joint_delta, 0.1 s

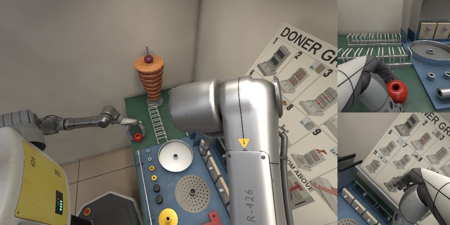R joints 89 59 -43 95 -107 100 -130, 620 -170 511, 0 0 -100, 100 0 0, 104, tips 9 -10 133, 25 112 135, 7 113 135, -11 113 131. L joints -14 44 -11 127 50 -49 36, 453 288 29, -1 -57 -82, -100 2 0, 50, tips 13 -18 134, 25 -83 136, 6 -84 136, -12 -77 131. Torso joints 689. Base. Camera 400 -318 899, 28 60 -75, 88 -46 -4

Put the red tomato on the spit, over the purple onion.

Rt500500500m500500500r500500500 L502515514528505480524485t500492499i500504500m500504499r500500500 B500500500
